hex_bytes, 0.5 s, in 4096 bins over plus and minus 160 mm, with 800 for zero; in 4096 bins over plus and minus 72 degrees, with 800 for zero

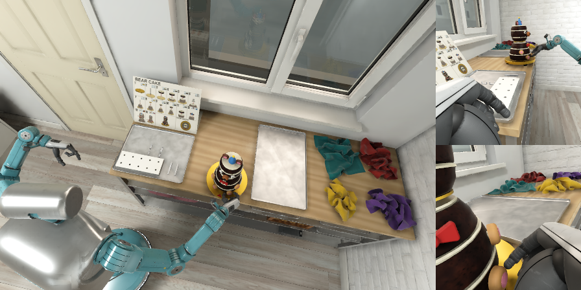R 150 1208 371, -8 65 76, 99 -1 10, 25, tips 15 20 124, 15 75 126, 6 43 74. L -696 1124 508, 34 75 -56, -92 14 -37, 44, tips 15 -6 124, 15 -87 126, 6 -44 75. Base. Camera 1263, 6 87 49, 100 -7 0

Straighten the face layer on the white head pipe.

77E72954D82A8017DC8FA7FE75D8008018988018008008008008008008008008008A7800800800800800800800800800800800800
